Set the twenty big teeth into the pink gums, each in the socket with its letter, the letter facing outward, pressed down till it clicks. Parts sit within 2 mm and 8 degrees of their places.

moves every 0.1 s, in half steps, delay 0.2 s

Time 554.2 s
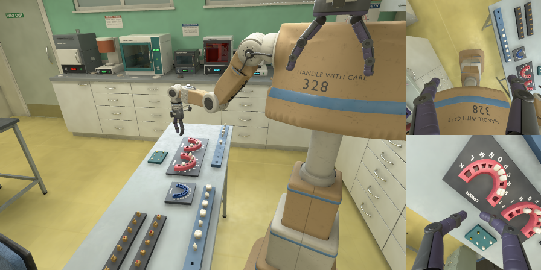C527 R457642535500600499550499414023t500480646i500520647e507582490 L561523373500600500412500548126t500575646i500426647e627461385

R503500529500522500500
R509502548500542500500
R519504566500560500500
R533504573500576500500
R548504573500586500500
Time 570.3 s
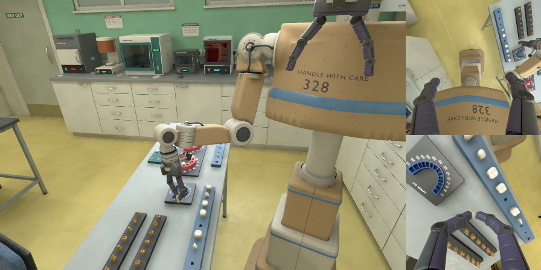C527 R464641413509598485550483415005t500490645i500512646e524593440 L560523373500600500412500548126t500575646i500426647e627461385

R460498617502590499500
R468496620502590499500
R478496622503588501500
R486498623503590501500
R497498627502592499500e501504549
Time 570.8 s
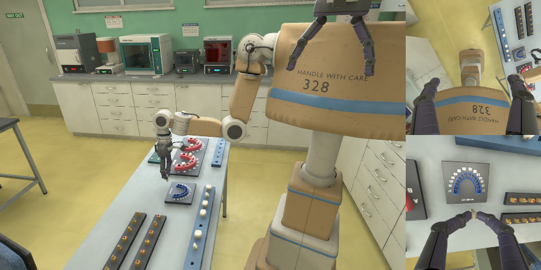C527 R452641444495598483469483407005t500490645i500512646e522595450 L561523373500600500412500548126t500575646i500426647e627461385

R504496624503590501500e501502549
R516498626503590501500e507502547
R525498626502592499500
R534498622502590499500
R542498617502588499500
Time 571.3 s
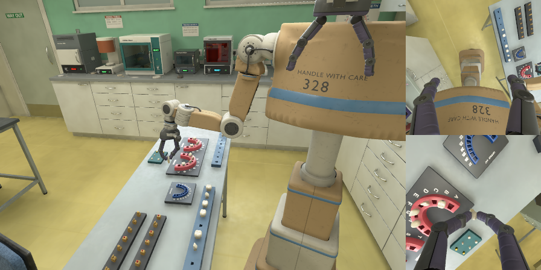C527 R452641479484599493409483463005t500490645i500512646e523595462 L561523373500600500412500548126t500575646i500426647e627461385

R553498616502592499500
R560498612502590499500t500525486i500460473
R564498601502584499500
R562498585502574499500
R555502570501562497500
